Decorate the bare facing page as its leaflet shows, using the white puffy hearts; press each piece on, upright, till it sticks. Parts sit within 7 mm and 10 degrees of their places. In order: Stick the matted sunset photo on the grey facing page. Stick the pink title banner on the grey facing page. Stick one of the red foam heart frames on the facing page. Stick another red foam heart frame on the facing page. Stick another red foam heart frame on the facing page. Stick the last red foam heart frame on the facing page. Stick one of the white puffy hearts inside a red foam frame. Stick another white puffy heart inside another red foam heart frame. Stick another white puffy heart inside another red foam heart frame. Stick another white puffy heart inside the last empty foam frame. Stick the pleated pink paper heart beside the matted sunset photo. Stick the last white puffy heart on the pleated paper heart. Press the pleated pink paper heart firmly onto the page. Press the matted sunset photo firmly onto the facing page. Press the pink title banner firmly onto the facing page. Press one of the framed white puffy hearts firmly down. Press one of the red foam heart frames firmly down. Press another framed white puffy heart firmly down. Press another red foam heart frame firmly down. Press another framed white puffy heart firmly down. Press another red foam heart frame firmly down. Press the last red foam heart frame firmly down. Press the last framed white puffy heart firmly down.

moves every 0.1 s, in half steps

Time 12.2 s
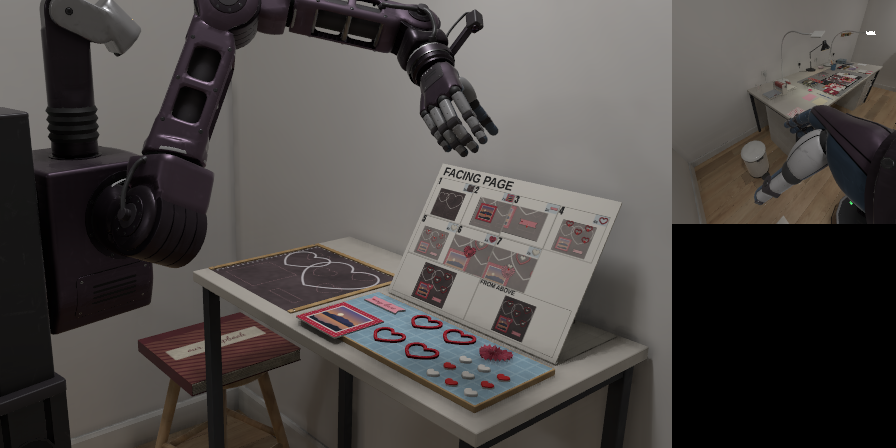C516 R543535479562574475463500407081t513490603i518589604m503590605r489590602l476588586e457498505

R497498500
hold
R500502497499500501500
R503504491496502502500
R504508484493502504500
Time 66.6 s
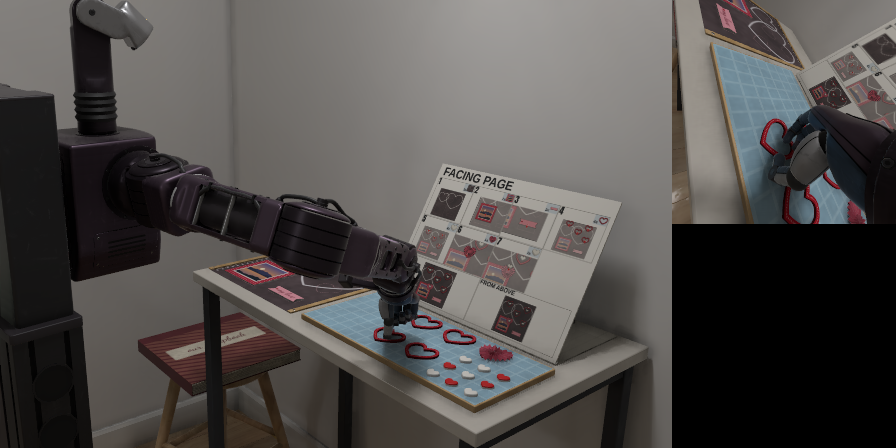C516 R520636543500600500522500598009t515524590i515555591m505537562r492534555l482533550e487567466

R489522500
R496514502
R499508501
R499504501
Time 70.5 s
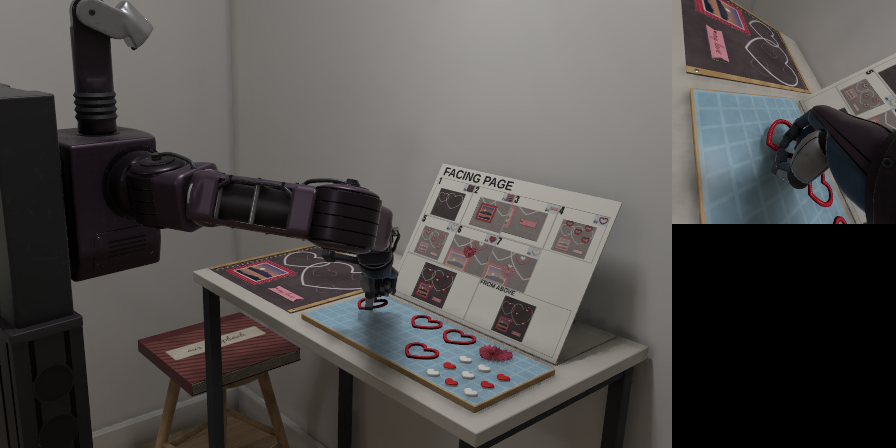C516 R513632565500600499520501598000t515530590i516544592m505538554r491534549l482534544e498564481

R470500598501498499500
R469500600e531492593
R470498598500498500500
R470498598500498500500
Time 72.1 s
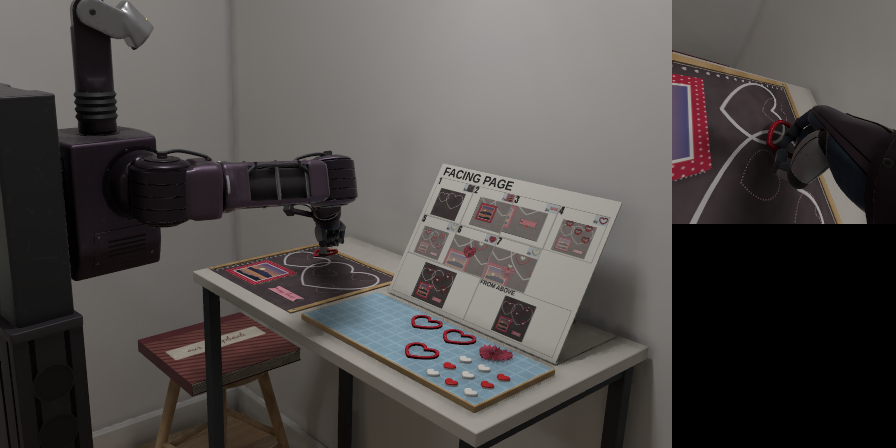C516 R490633647500600499515501599000t515530590i516544592m505538554r491534549l482534544e493569560

R477522577
R479522566
R486520550
R491520533
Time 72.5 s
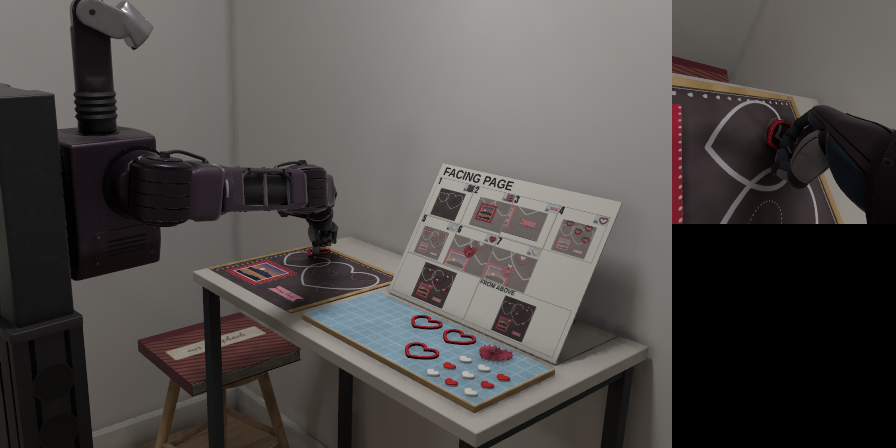C516 R486638662500600499515501599000t515530590i516544591m505538554r491534549l482534544e481576574

R496518516
R499516504
R500510500
R500506500e497516497
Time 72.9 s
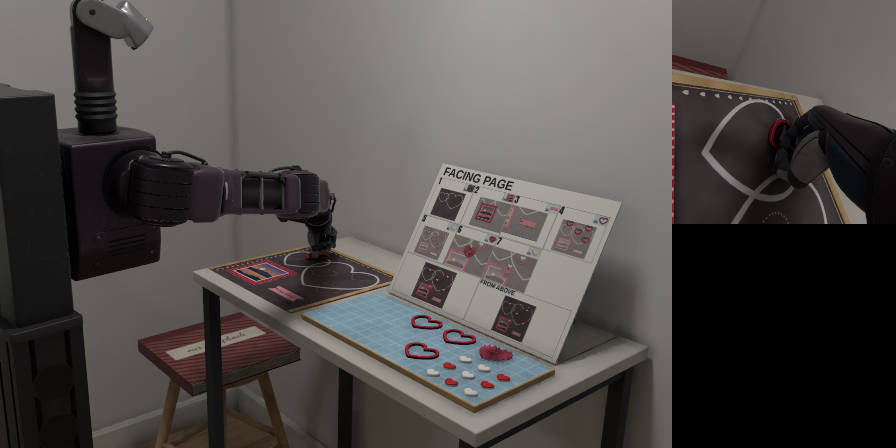C516 R485641663500600499515501599000t514530590i516544591m505538554r491534549l482534544e477579576

R500504500t501504498r500501499
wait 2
Rt501503499i500497499
R499502499t500501500i500499500
Rt500499500i500501500
Rt500496500i500503500
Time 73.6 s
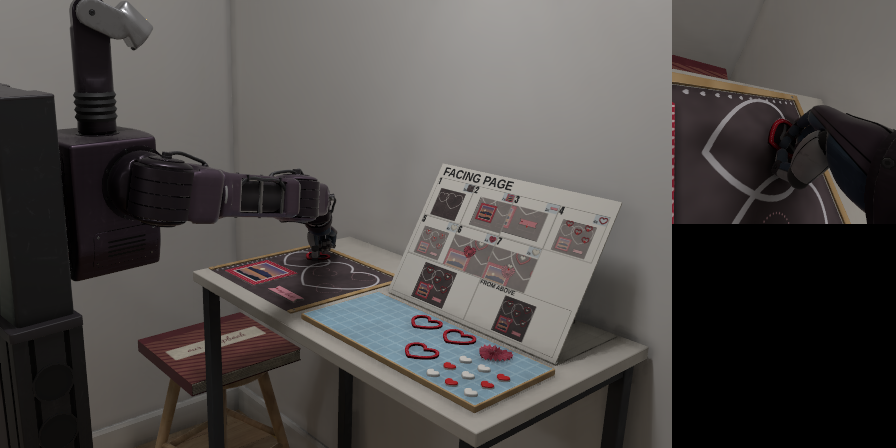C516 R485641663500600500515500599000t514530589i516545591m505538554r491535548l482534544e477581576

Rt500494501i500506500
Rt500495500
Rt500499500
hold
Ri499502500
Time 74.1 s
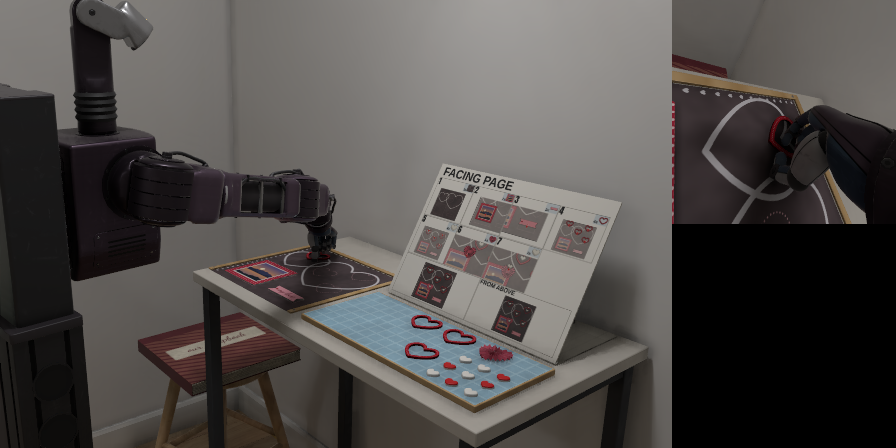C516 R486642663500600500515500599005t514526590i516550591m505538554r491535548l482534544e477581576

R499498501
R499496501e497508497
R497492500
R497488497i500502500m500499503r500499502l500500501
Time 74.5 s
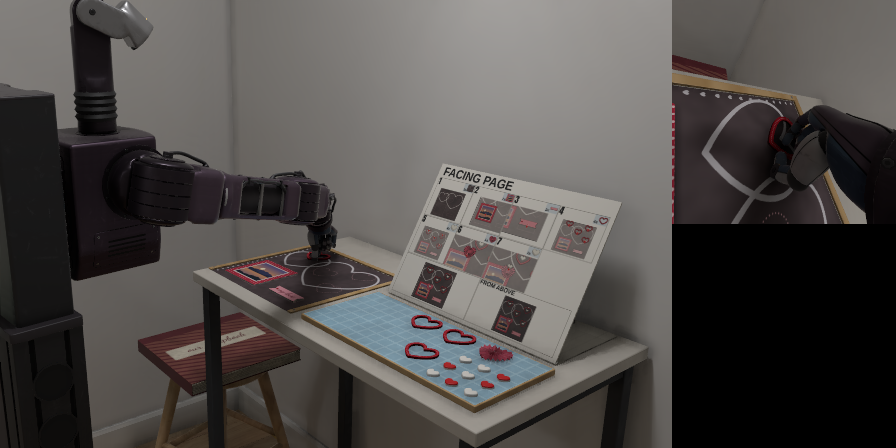C516 R486641663500600499515501599005t514526590i515551591m505538554r491535548l482534544e477582576

R499486499m500499505r500499504
R499488499t500500501m500499506r500499503l500499505
R497492500m500500505
Rr500500502
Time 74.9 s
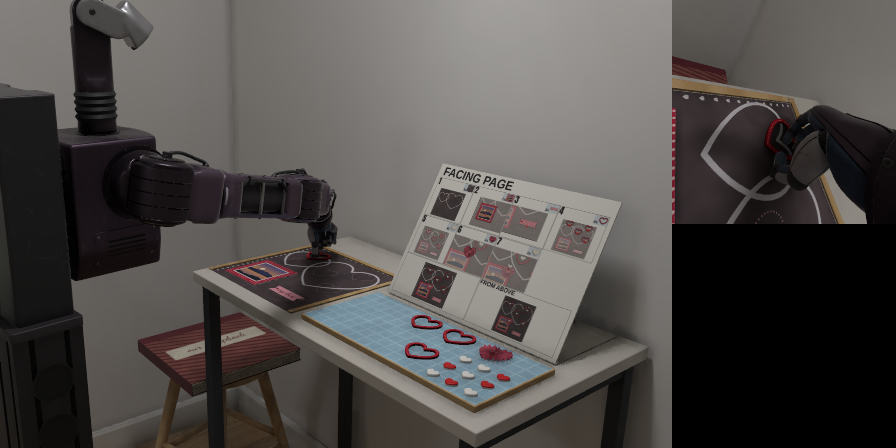C516 R486639663500600499515500599006t514526590i515553591m505537561r492534551l482533548e478581575

Rm500500502
hold
Rr500500502l501500501
R499500499t500505500i500496501r500500503
R499502499
R499504499i500496501r500500501
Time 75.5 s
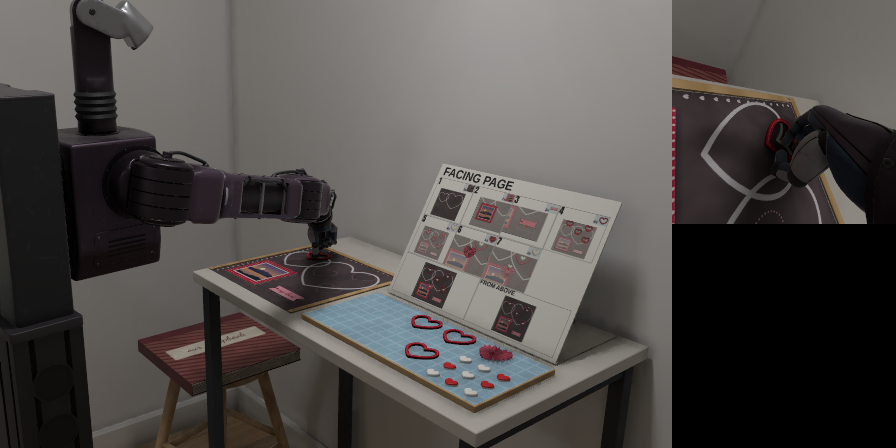C516 R486639663500600499515500599000t514530591i515550592m505536562r492534556l482533550e478581575

R499504499t500503500i500495500
R499504499t500502500i500494500
R499504499t500502500i501494499
R497506500t500503500
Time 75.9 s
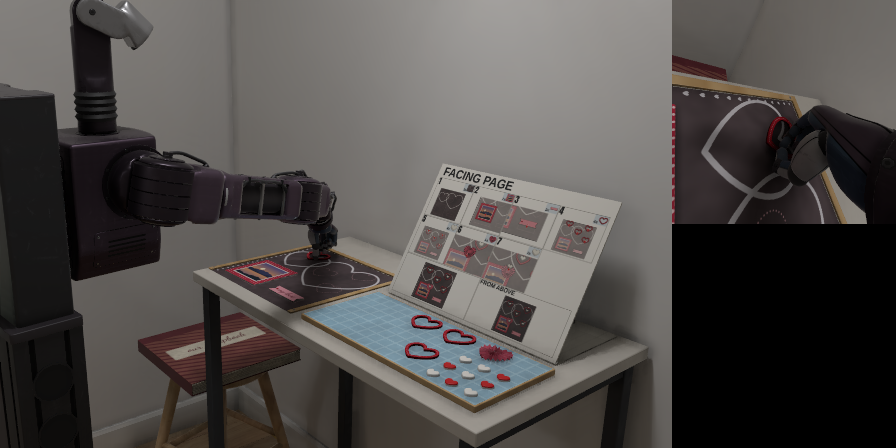C516 R486640663500600499515500599000t514532591i516544592m505536562r492534555l482533550e477581575

R497508500t500504500
R497508500t500500499
R496510499t501502498i501496498r500500499
R497512500t501505496i501493496m500500497r500500498l500500498
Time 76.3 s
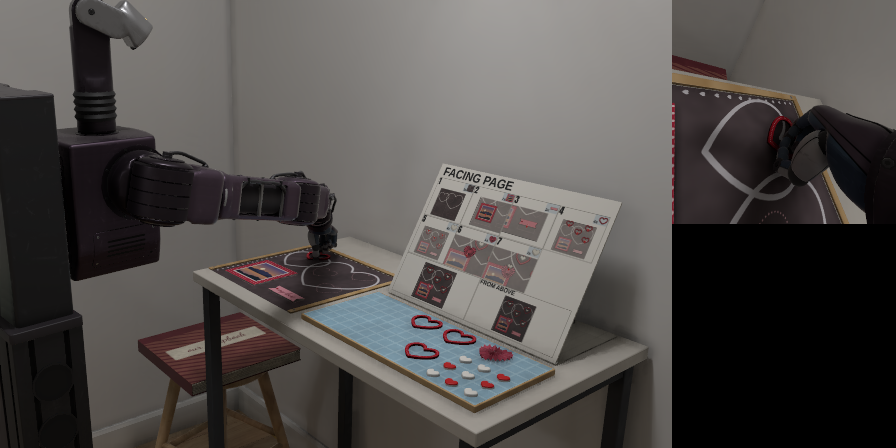C516 R486641663500600500515500599000t514534589i517542590m505536562r492534555l482533550e477582575

Rt501508496i501492496r500500497
hold
Rm500500497r500500498l501500498
Rr500500498
Rm500500497r500500498l501500498
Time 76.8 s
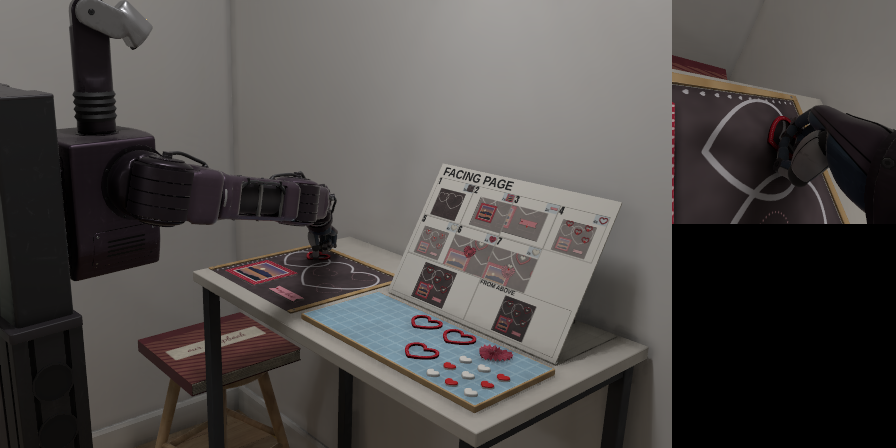C516 R486641663500600500515500599000t514534589i517541590m505537558r492534552l482533547e477582576

Rm500500497r500500498l500500498
R497506497i500494497
R498494496t501503498i499498498m500500501r500501500l501500500
R500480492t501496501i499505501m500500505r500500502l500499502
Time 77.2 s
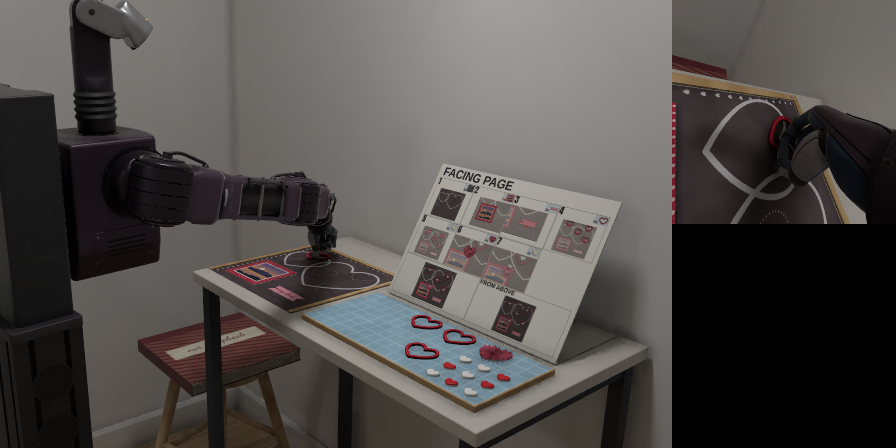C516 R486641663500600500515500599000t514534589i517542590m505537555r492533550l482533545e477582575

R507464479t500490502i498512501m500499506r500501504l500499505
R514458459i498512501m500498504l500500504
R524462434t500493501m500500502r500501503
R529472417m500501502r500500502e571472419
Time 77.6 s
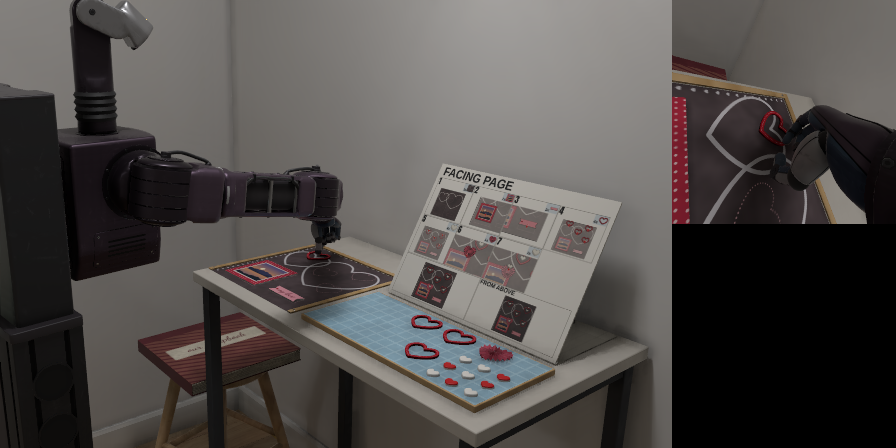C516 R488634657501600500515500599006t514526591i515553591m506535561r492534554l482533550e488577566

R533482404499502501500e568476405
R533490396e561482401
R534494392499502501500
R535496393
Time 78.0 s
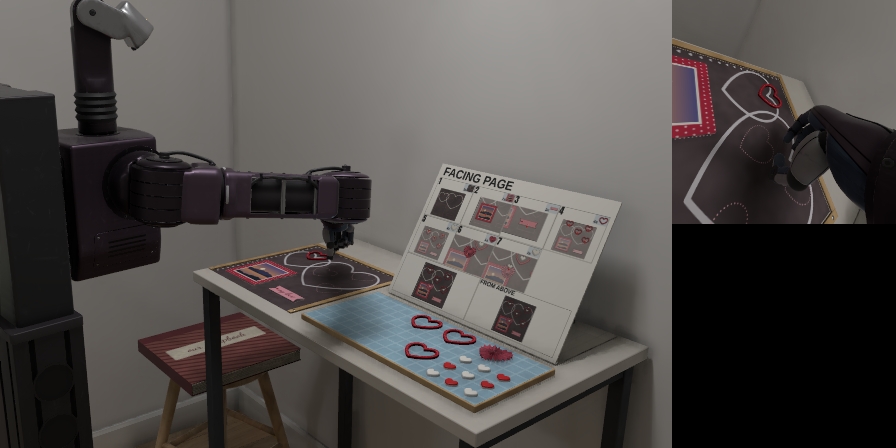C516 R496631634501600500517500599009t515524591i515555591m506536562r492534555l482533550e500573546

R537498394
R537498394499502501500
R543498397e517490398
R548500400e510486402
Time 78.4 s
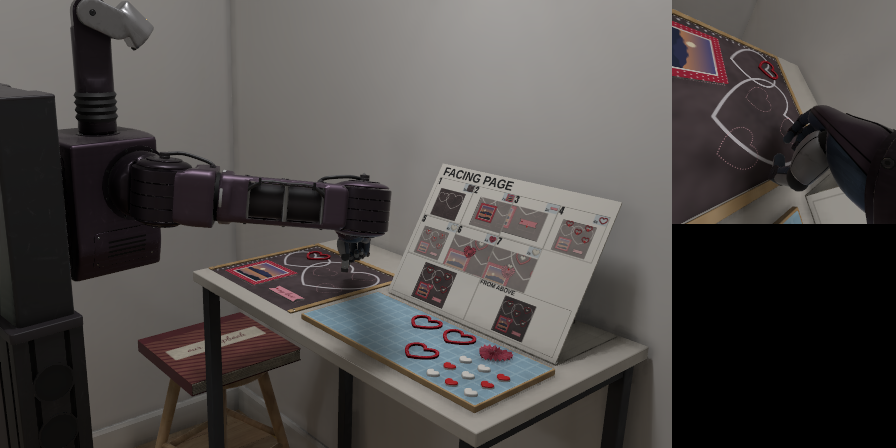C516 R504630613500600500518500598009t515524591i515555591m506536562r492534555l482533550e506572524

R553500404500502500500e503490407
R557500405e498492410
R560500408
R563498411497502500500
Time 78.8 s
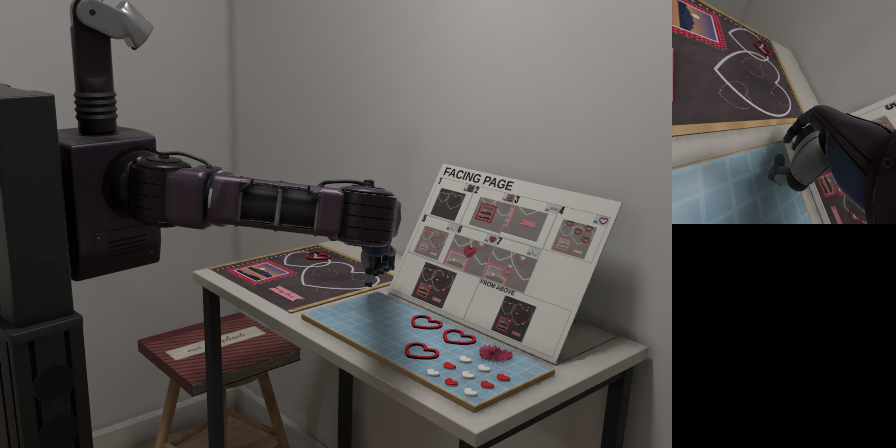C516 R516631593500600501519499598009t515524591i515555591m506536562r492534555l482533550e506570505

R564498412
R564500412500502500500
R563502413500502500500
R560502416
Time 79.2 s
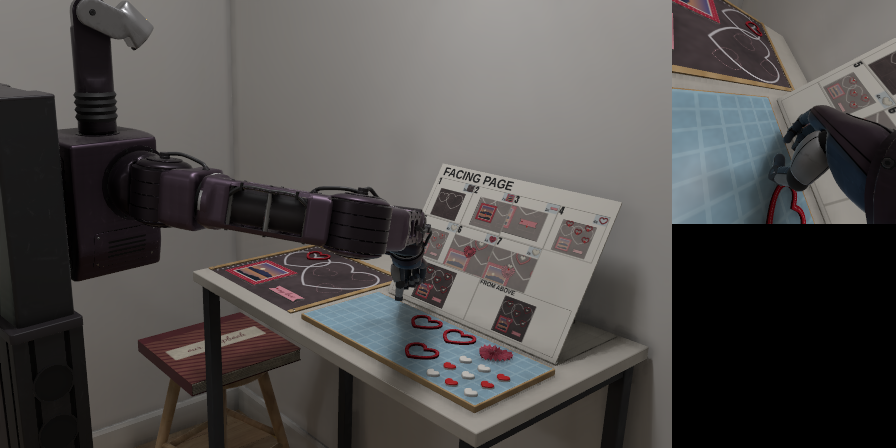C516 R530631574500600500520500598009t515524591i515555591m506536562r492534555l482533550e502570492

R552506425
R544508437500502500500
R534510450
R526508461
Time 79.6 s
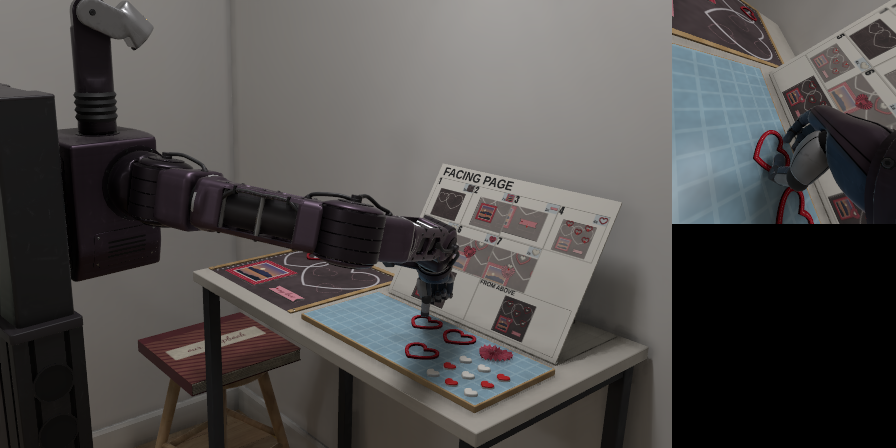C516 R540632560500600500521500598009t515524591i515555591m506536562r492534555l482533550e500571485

R514504480
hold
hold
hold
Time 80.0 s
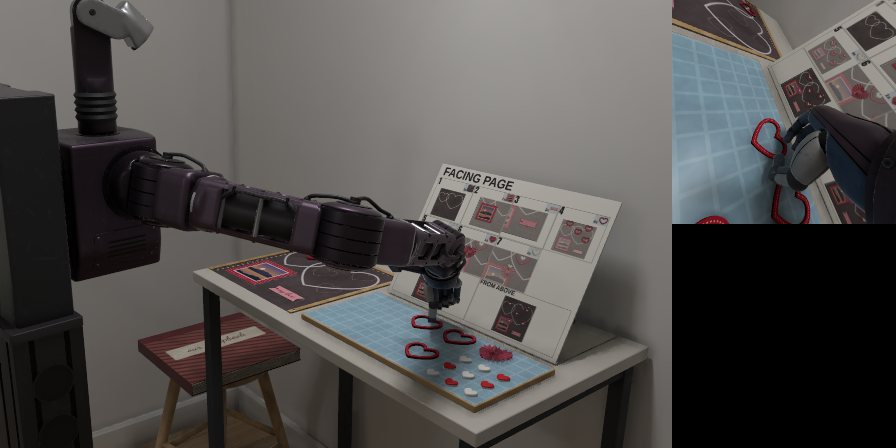C516 R542633558500600500522500598009t515524591i515555591m506536562r492534555l482533550e499571484

R486510500
R477522498
R479524496e498500496
R487518499
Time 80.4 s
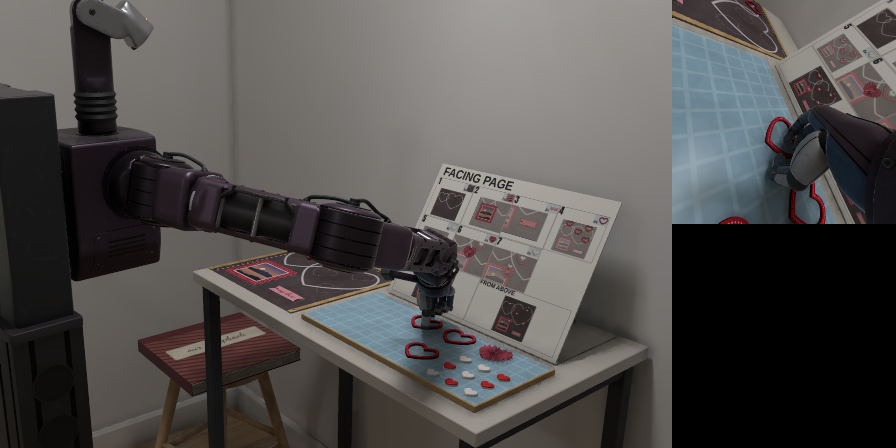C516 R538637557500600500522500598009t515524591i515555591m506536562r492534555l482533550e499571483

R493512502
R496510502
hold
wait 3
Rt500505500i501496501
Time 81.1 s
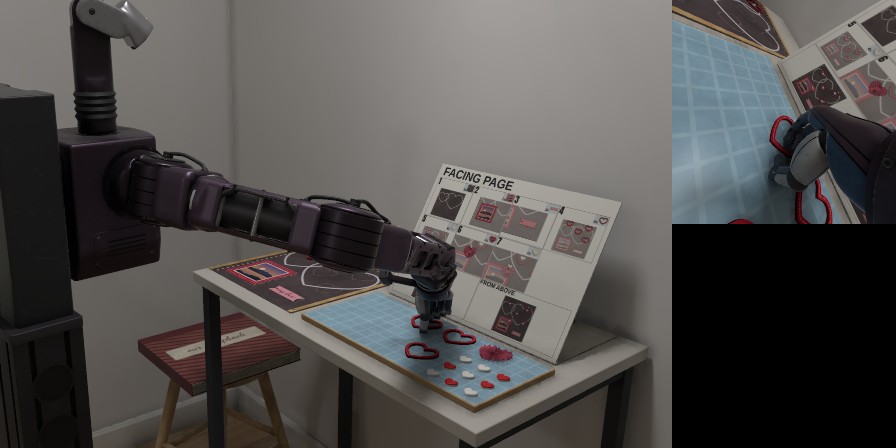C516 R538639557500600500521500598009t515524591i515555591m506536562r492534555l482533550e499572484

hold
Ri501495501
Ri500495500
Ri500495500
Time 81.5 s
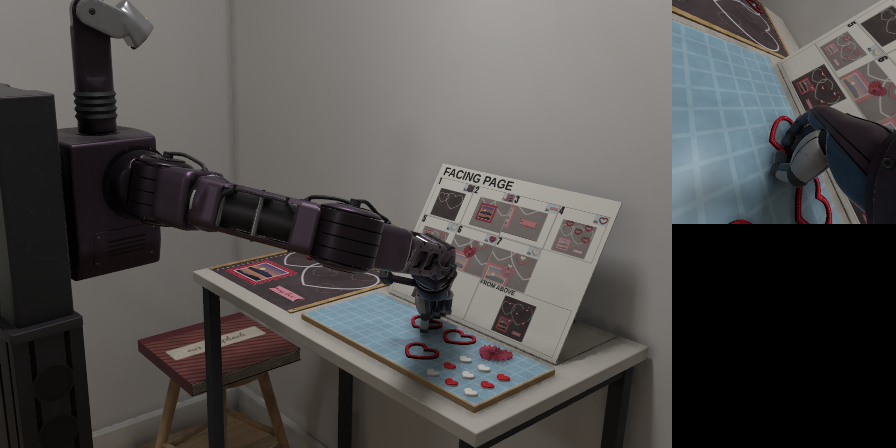C516 R538638557500600500522500598002t515529591i516550592m506536562r492534555l482533550e499572484

Rt500496500i500495500
Ri501495500
Rt500500499i500499500
Rt500505498i500498498m500500499r500500499l500500499
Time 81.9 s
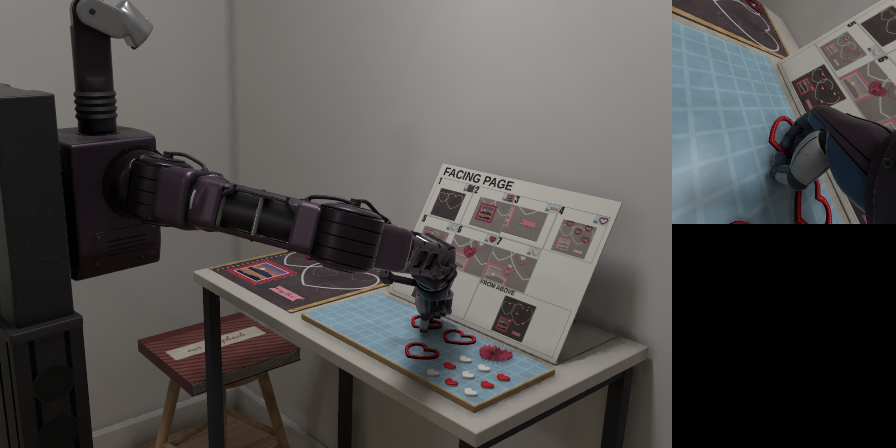C516 R538638557500600500522500598002t515527590i516546592m506536562r492534555l482533550e499572484

Rt500506498i500497498m500500497r500500497l500500498
hold
Rt500503499m500500497l500500498
R499496501m500500497r500500498l500500498
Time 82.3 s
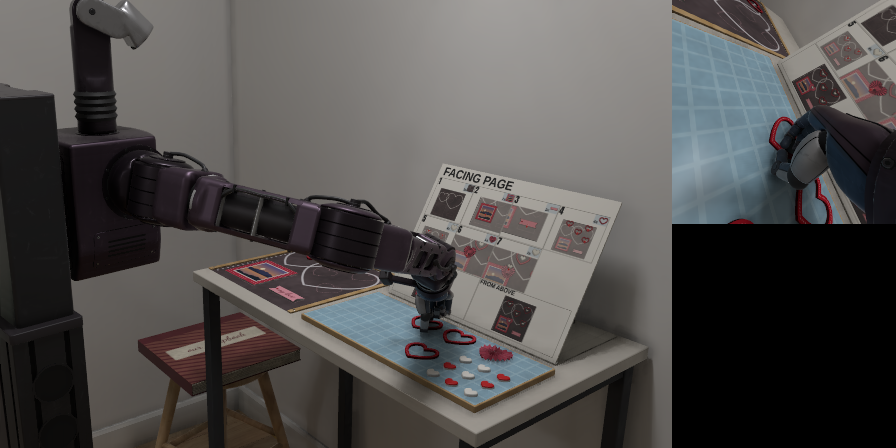C516 R538639557500600500522500598000t515530589i516545591m506537559r492534553l482533548e499572484

R499494501i501497498r500500498
R499488501t501503499i501496498m500500497r500500498l500500498
R499482501r500500498
R499478501m500500498l500501498
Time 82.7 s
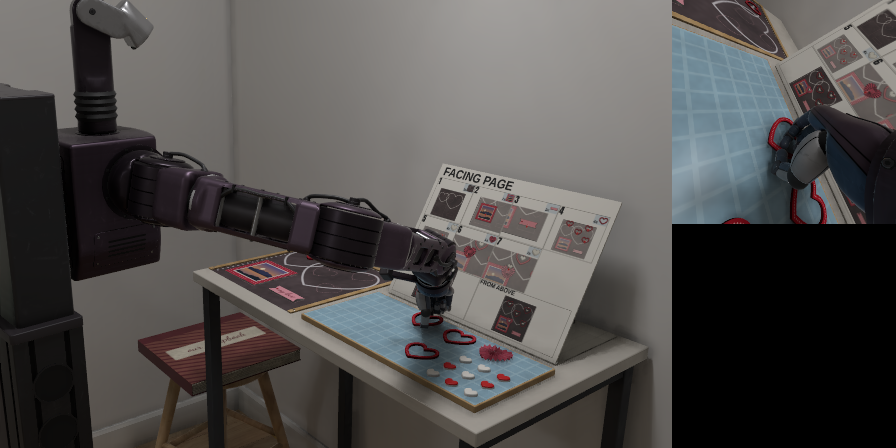C516 R538636557500600500522500598000t515530590i516545591m506537556r492534550l482533546e499571483

R497476500t500504499m500501498r499501498
R497482500
R499490501
hold
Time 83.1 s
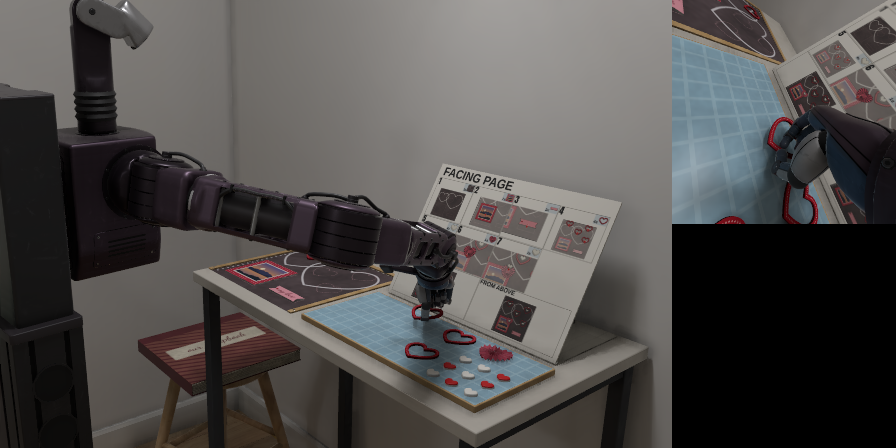C516 R538633557500600500522500598000t515530590i516545591m506538554r491535549l482534544e498570482

hold
hold
R489498512
R481496526
R471494542499502499500
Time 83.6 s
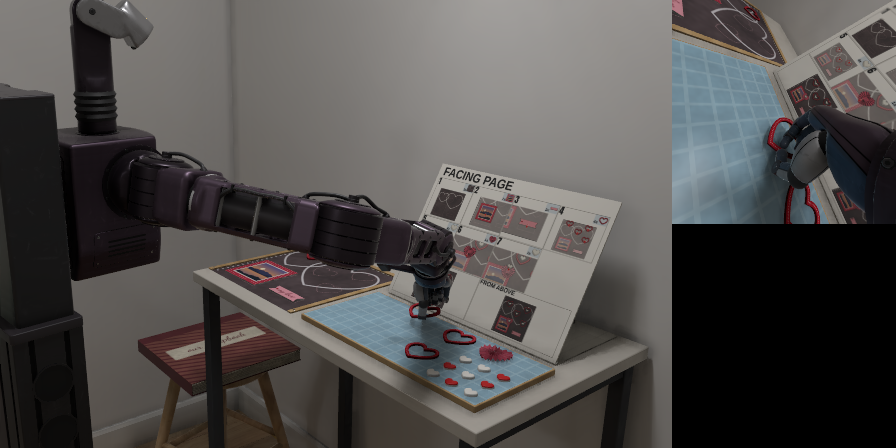C516 R537633560500600500522500598000t514530590i516545591m506538554r491535549l482534544e499570483

R463494553
R454496566500502500500
R447496576e518496545
R443496581500502500500
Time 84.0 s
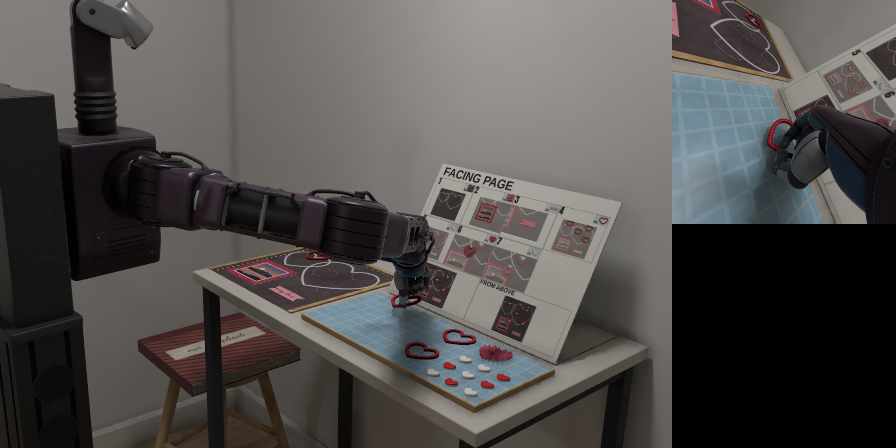C516 R528632573500600500523500597000t514530590i516545591m506538554r491535549l482534544e502570490

R439496582
R436498582501504499500
R439498582
R441498585
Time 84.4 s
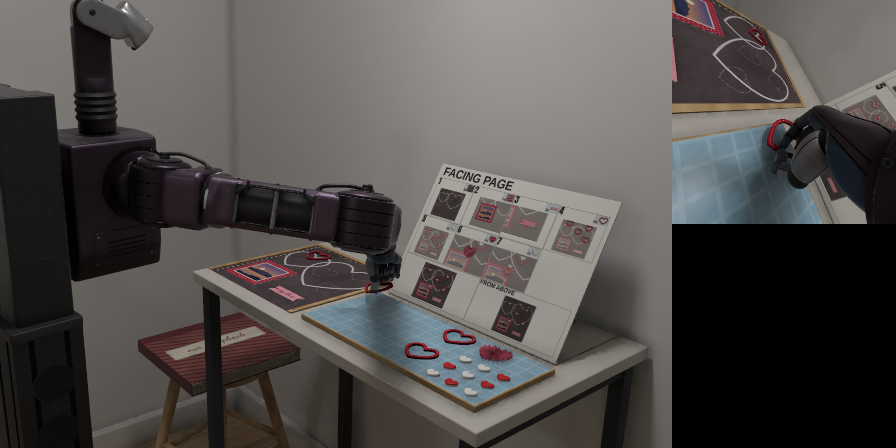C516 R516632590501600500525500597000t514530590i516544591m506538554r491535549l482534544e505571503

R447500588500502500500t501504498r500501499
R459500593500504500500e504508592
R476498595e500500593
R497500596500502500500
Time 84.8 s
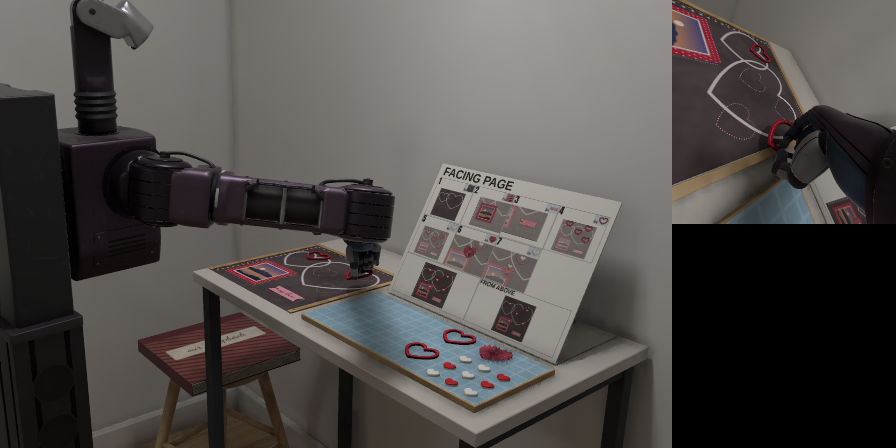C516 R508632606500600499526500596000t514530590i516545591m506538554r491536548l482534544e506572521

R514504590500502500500
R516518576
R511534555501502499500
R508534541
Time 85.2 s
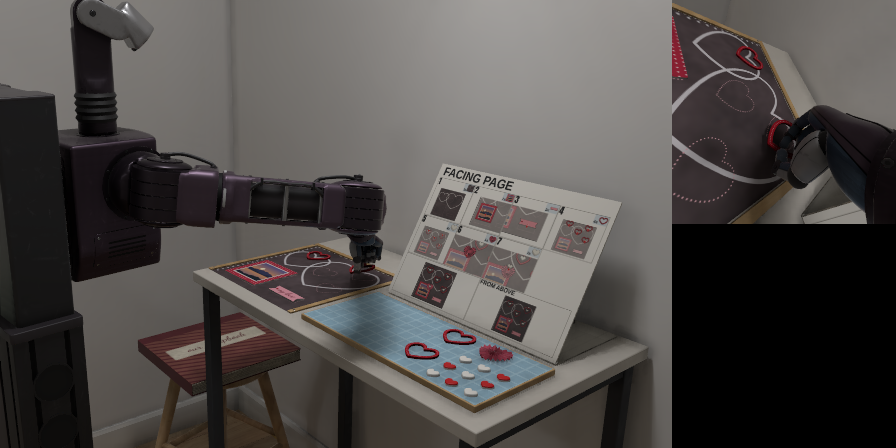C516 R510636625500600499528501596000t514530590i516545591m506538554r491536548l482534544e503576538

R506526531
R502518518
R500514506
R500510500
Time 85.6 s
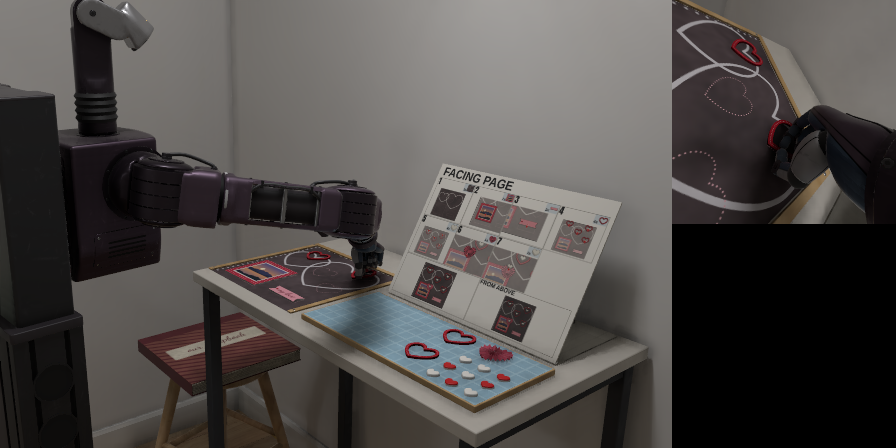C516 R511640630500600499528500596000t514531590i516544591m506538554r491536548l482534544e501579543

R499508499
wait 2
Rt501502499i500498499
Rt500500501i500499500
Rt500498500i500502500
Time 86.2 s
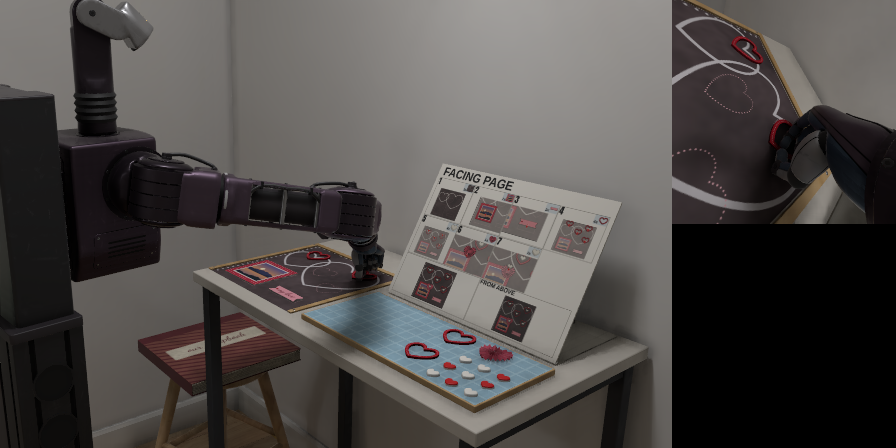C516 R511641629500600500528500596000t515530590i516545591m506538554r491536548l482534544e501579543

Rt500495500i500505500
Rt500494501i500506500
Rt500497500i499506500m500500501r500500501l500500501
Ri499505500
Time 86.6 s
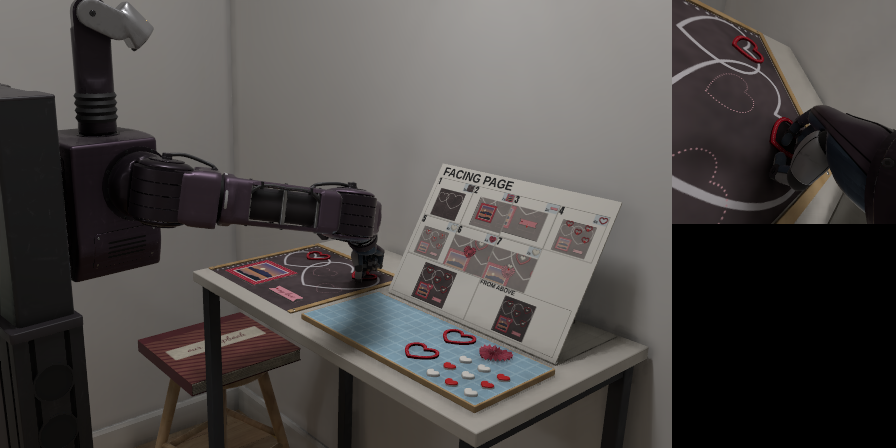C516 R511642629500600500528500596006t514526590i516551591m506538555r491536548l482534545e501579543

Rt500501500
R497498500i500501500
R497496500
R497492500
R497488500i500500501m500499503r500500502l501499502
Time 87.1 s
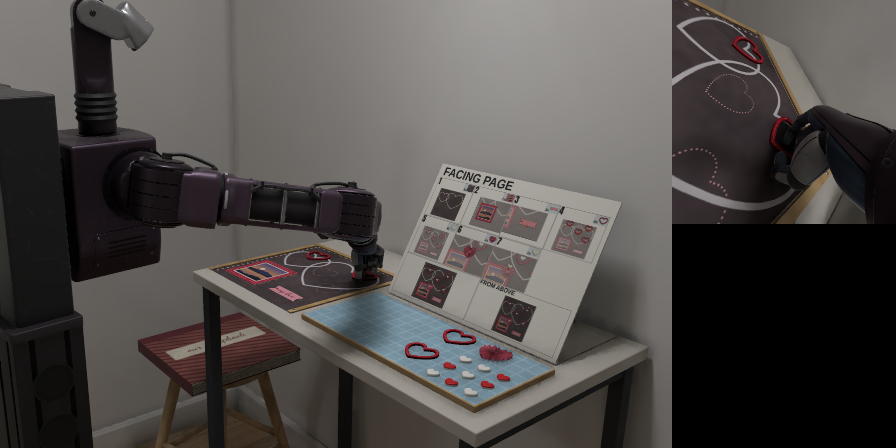C516 R511641629500600500528500596006t514527590i515553591m506538555r491536549l482534545e501579542

R497488500m500500505
R497488500t500499500r500498503l501499503
R499490499i499500500m500500504r500499504l500499503
Rr500498503
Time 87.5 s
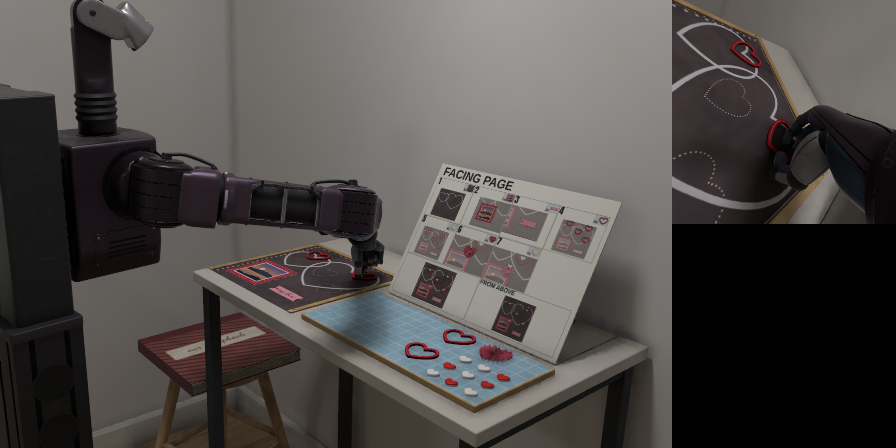C516 R511639629500600500528500596006t514526590i515553592m506537560r492534552l482533548e501578542

Rm500499502r500499502
Rr500500502
hold
Rt500505500i500495500
R497500500
R499502499
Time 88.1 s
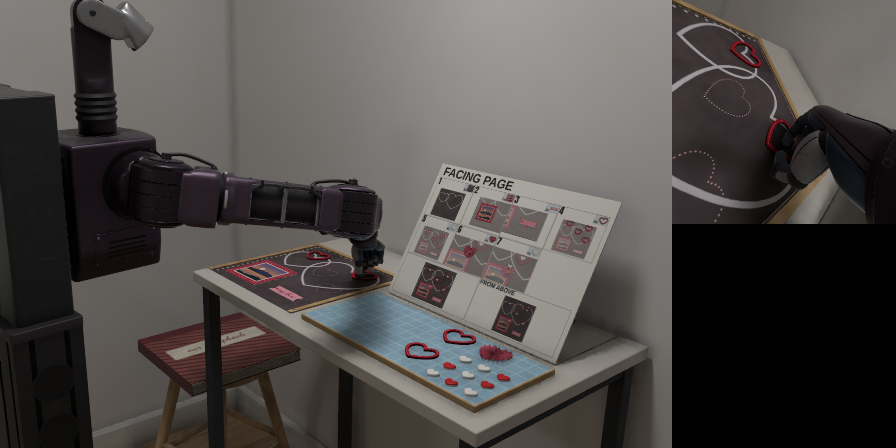C516 R511639629500600500528500596003t514528590i515551592m506536562r492534555l482532550e501578542

R499504499i501495500
R499504499t500502500i501495500
R497504500t500502500i501495499
R497506500t500503500
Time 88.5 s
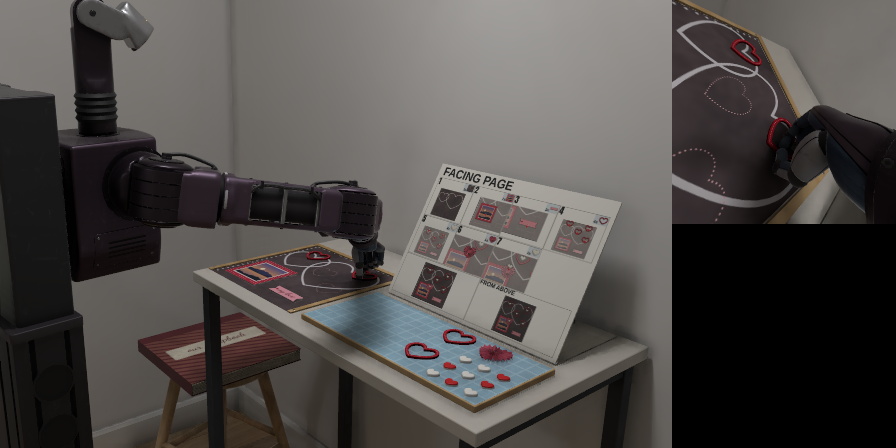C516 R511640629500600500528500596000t514532590i516544592m506536562r492534556l482532550e501579542

R497508500t500504500
R497508500i500499500
R497508500t500502500i499501501
R499510499t501502499i500497499r500500499
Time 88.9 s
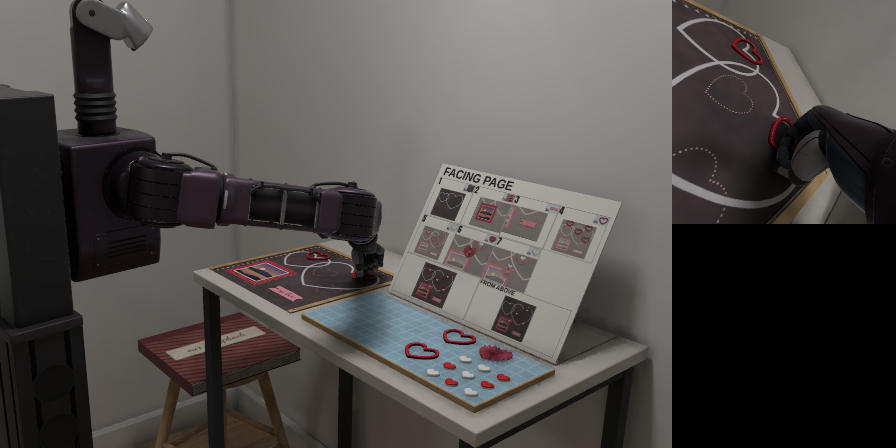C516 R511641629500600500528500596000t514534590i516543591m506536562r492534556l482532550e501579542

R499512499t501505497i501495497m500500498r500500497l501501498
Rt502507496i502492496m500500497
Ri501493497
Rm500500497r500500498l500500498
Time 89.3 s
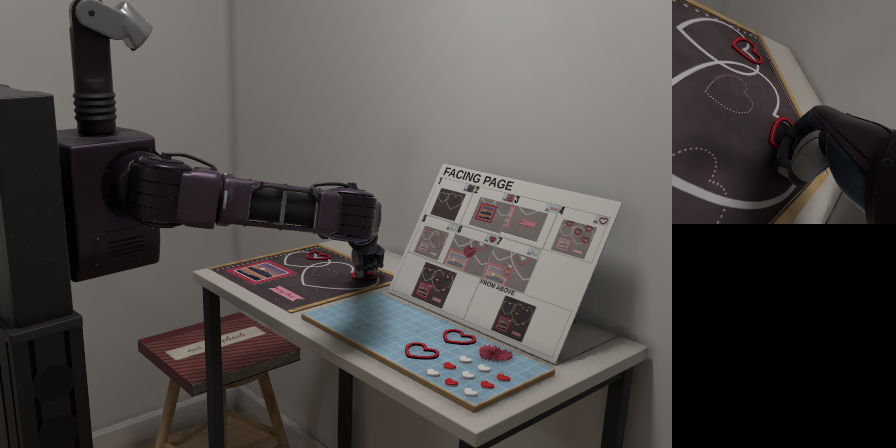C516 R511641629500600500528500596000t514534589i516543590m506536560r492534553l482533548e501580542

Rm500500497r500500498
Rr500500498l500500498
Rm500500497r500500498l500501498
R496502499t501505498i499495498m500500499l500500499
